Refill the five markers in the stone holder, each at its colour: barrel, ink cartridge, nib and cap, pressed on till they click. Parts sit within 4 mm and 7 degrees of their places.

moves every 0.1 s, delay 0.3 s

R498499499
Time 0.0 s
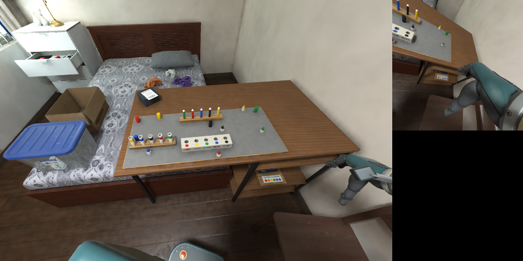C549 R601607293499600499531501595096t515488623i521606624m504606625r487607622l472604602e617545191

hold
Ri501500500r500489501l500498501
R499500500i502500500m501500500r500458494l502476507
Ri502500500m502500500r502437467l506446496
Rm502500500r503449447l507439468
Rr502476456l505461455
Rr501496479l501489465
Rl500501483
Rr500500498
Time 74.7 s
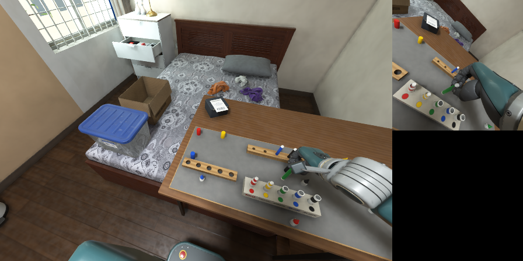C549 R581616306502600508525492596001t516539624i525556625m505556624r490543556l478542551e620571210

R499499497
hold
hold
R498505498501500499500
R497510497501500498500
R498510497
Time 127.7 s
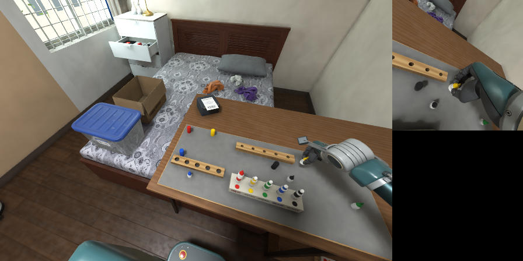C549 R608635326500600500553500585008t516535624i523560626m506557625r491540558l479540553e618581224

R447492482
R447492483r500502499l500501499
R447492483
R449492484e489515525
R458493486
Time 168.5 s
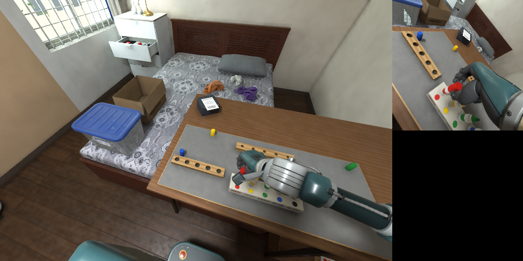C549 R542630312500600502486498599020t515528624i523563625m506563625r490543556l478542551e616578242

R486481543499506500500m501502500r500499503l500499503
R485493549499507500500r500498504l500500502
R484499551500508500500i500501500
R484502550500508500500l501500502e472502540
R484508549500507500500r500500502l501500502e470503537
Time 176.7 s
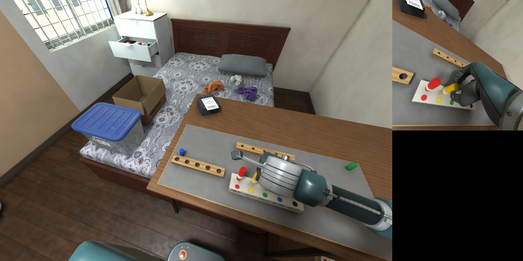C549 R556625309502600501553498585030t514524624i524569625m507569625r490542559l478541553e614579246

R552499509500504500500r500500502
R552499509500504500500t501500500
R551499509500505500500r500500502l500500502
R551500509500505500500
R552500509500504500500
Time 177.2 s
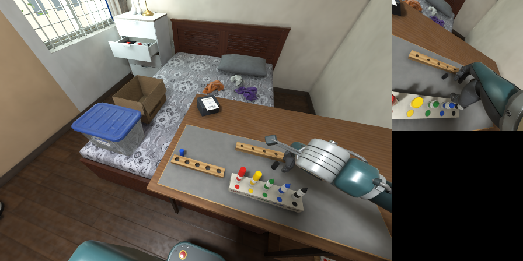C549 R580618313502600500559499581033t514523624i524571625m507571625r490541564l478540557e620569231

R552500509500504500500l501499501
R552499509501505500500
R551499509501505500500
R551502509500505500500e500498501
R551506509500505499500e500498506
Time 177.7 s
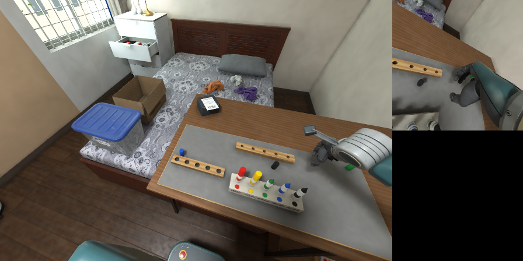C549 R608619319501600499565500576033t515523624i524571625m507571625r490541566l478539559e621565222

R549512509500504499500
R547518508500503500500
R545523507501503500500
R543527507501504499500
R542529508500504499500
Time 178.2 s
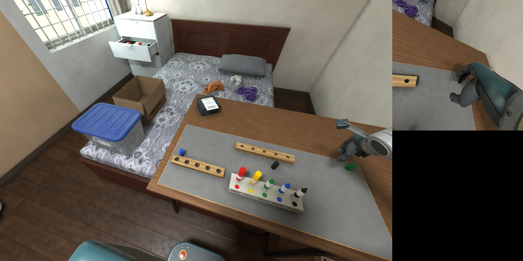C549 R637622324500600499572501570033t515523624i524571625m507571625r490541566l479539560e621565223

R542530508500504499500
R542529508500504499500
R540528507500503500500
R532523506500502500500
R522517504501502499500
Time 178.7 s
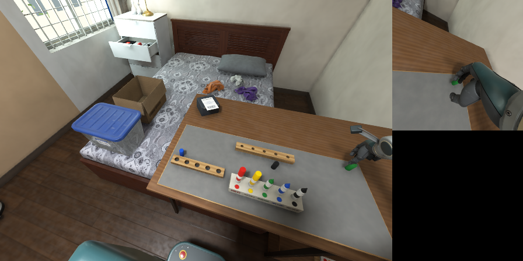C549 R661636329499600499576501565033t515523624i524571625m507571625r490541566l479539560e619571234

R510508502
hold
hold
R498499499
hold
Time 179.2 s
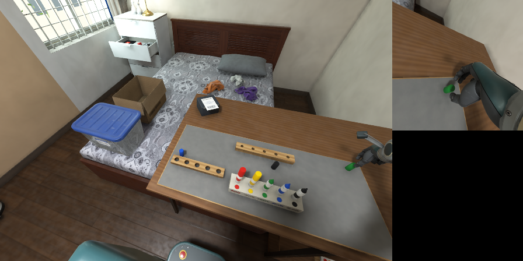C549 R677648331499600499579502562033t515523624i524571625m507571625r490541566l479539560e613578249

hold
hold
hold
R497498498
R496497498
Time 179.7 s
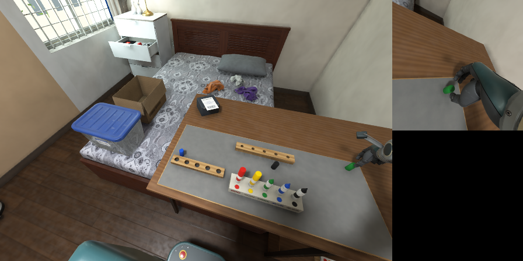C549 R677648332499600499579501562033t515523624i524571625m507571625r490541566l479539560e613578250

hold
hold
hold
R498506499
R498514499
R498518499
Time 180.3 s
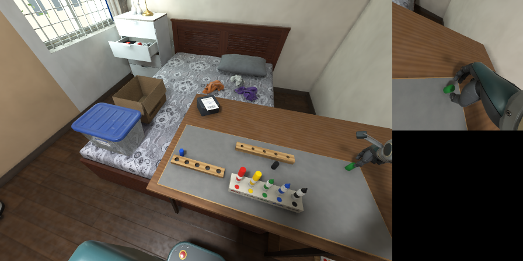C549 R677647331499600499579501562033t515523624i524571625m507571625r490541566l479539560e613578249

R498516499t500502500i500499500m500497500
R498510499t500504500i500496500m500495500
R498504499
Rt500504500i500496500m500495500
R497499498t500503500i500496500m500495500
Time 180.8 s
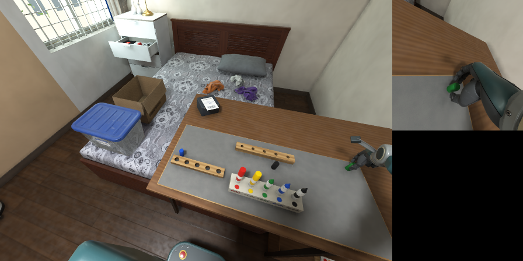C549 R677655331499600499579501562031t515524624i524570625m507570625r490541566l479539560e610581252

Rt500503500m500495500
R497496498t500503500i500496500m500495500
R496484498t500501500i500496500m500498500
R493470498t500499500m500500499e513484484
R483461495i500496500m500501499
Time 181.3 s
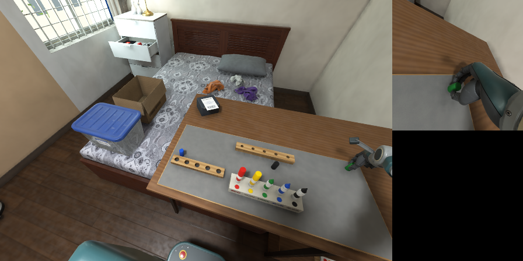C549 R677656331499600499579501562020t515529624i524564625m507562625r490541566l479539560e609582254

R471461492i500496500
R462470490500494500500t500502500i499500500
R456480489499489500500t500509498i499499499m499497499r500500499l500501499
R452487488499488501500t501515496i499496498m499494498r500500497l500500497
R449490488500489501500t502517495i499492497m499492497l501500497
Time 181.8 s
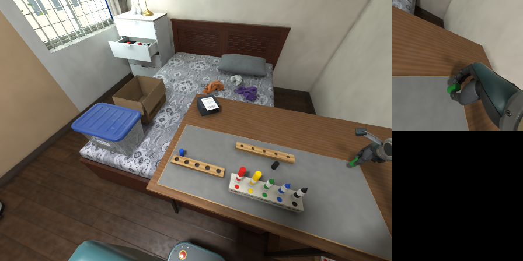C549 R669640329500600499578500562019t515527624i524559625m507562625r490541566l479539560e617573241

R447491487500490501500r500500497l501500497
R447491488500491501500i498491497m500492497r500500497l501501497
R447491488499491501500
R448491488499490501500t501515496r500500497l500500498
R448491487500490501500m500493498r500500497l500500498e501491486
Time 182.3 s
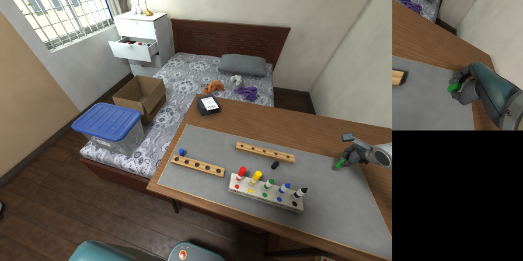C549 R643633323500600499564500577015t515531624i524560625m506561624r490541563l479539556e621568223

R448491487500491500500
R448490488500491500500t501516495r500501497l500501498
R448490488500491501500
R449491488499490501500
R449491487499490500500r499501499l500501499
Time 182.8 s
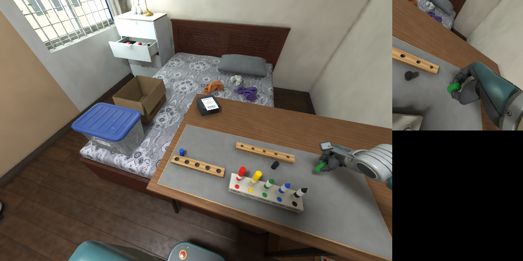C549 R616628316501600499550500587015t515530624i523560625m506561625r490541559l479540553e621564215

R448490487500491500500
R448490488500491501500
R449491488500491501500
R451491488500491500500
R459492490500493500500e500501513
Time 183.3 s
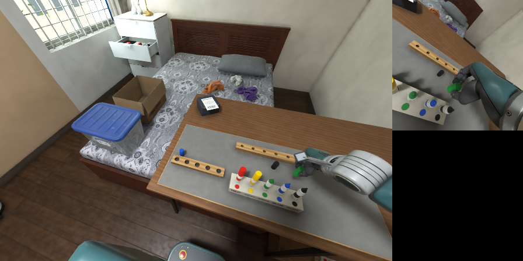C549 R589623310500600499534501594015t515530624i523560625m506561625r490542557l478541551e622564214

R470495493499495500500
R484497496499497500500
hold
hold
hold
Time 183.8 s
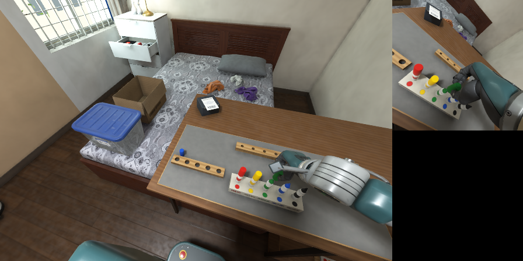C549 R568620305501600499522501598015t515530624i523560625m506561625r490542557l478541551e622566221

hold
hold
R499500500
R499501501
Ri499492498m499492496r500501499
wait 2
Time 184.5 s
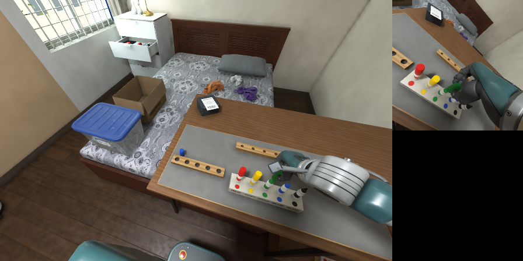C549 R568619305500600499522501598015t515530624i523560625m506561625r490542557l478541551e621566222

R499508499503500499500
R499517498504500499500
R498521498503500499500
R498520498
R498516499
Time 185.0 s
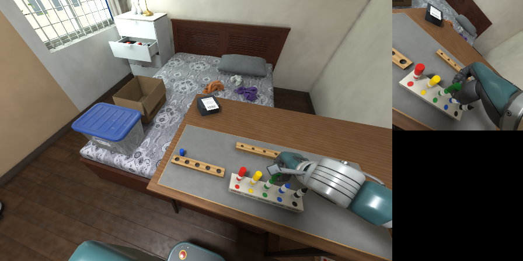C549 R568622305501600501522499598015t515530624i524560625m506560625r490543556l478541551e621567221

R499512499
R499507499
hold
hold
hold
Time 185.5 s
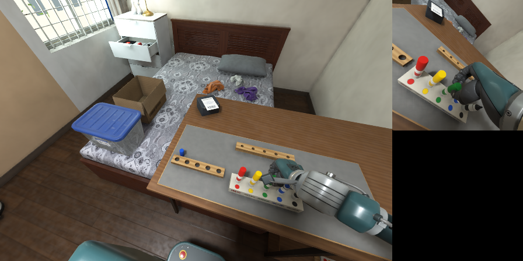C549 R568631305501600503522497598014t515530624i524560625m506560624r490543556l478541551e621571221

R499502499t500508498i499496499m500496499
R499501499t500499500i500499500m500499500
R499501499i500501500m500501500
Rt500499500i500502500m500502500
Rt500499500i500503500m500503500
R498497499t500501500i500500499m500499500
R497484500t500495500i500506500m500505500r500500501l500500501
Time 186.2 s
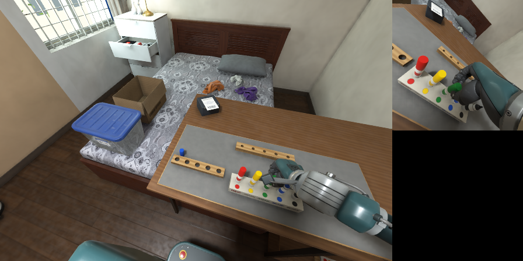C549 R568631305501600503522497598018t515528624i524561626m506561625r490543556l478541551e621571221

R494471502500499500500t500494500i500508500m500507500r500500503l500500503
R484473507500494500500m500508500r500499503l500499503
R472482513500488500500t500498500i500504500m501505501r500498506l501498505
R462492520499485500500r500499504l500499503
R455497523499483499500r500500504l500500503e491509546
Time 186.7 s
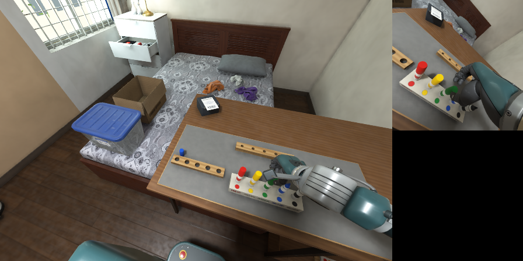C549 R566623306501600503520497598029t515524624i524568625m506568625r490543558l478541553e621569221

R452499524500481499500r500500502l500500502
R452499524500481500500r500500502
R452500523500481501500r500500502
R452500523500481500500r500500502l501500501
R453501523500482500500r500499501e478503541
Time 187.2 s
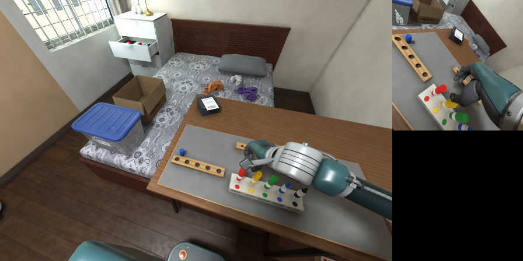C549 R545620317501600502489498599033t515522624i524571625m507571626r490541564l478540558e617573242

R454503523500482500500r500499501
R456508522500482500500l500499501
R456514521500483500500
R457520521500484500500
R457525521500484500500
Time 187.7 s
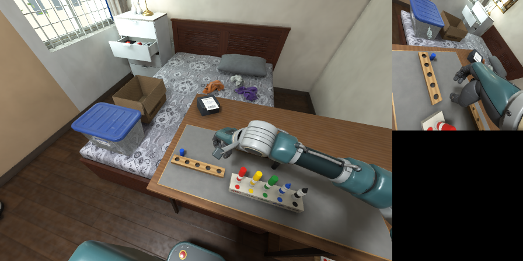C549 R520621329501600501455499589033t515523624i524571625m507571626r490540566l479540559e605576265

R457528521500484501500
R458529521500484501500e464509524
R459530520500484500500
R461529519500485500500
R468525516500487500500
